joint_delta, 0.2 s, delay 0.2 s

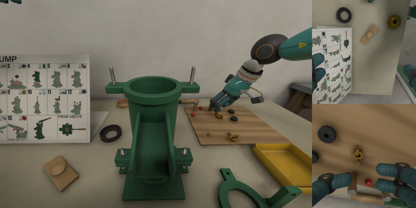R joints 70 57 -73 78 -101 55 102, 592 -265 64, 29 13 -95, -44 90 -1, 30, tips 0 -24 129, 12 23 131, -12 23 131. L joints 98 79 -59 111 -69 104 -121, 393 256 380, 1 1 -100, -100 -2 -1, 114, tips 0 67 146, 12 -65 147, -12 -65 147. Torso joints 481. Base. Head 0 30. Camera 199 0 310, 87 0 -50, 0 -100 0

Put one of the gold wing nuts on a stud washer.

R486488497483487481509499t500500500i500500500m500500500 Lt500500500i500500500m500499500 B500500500
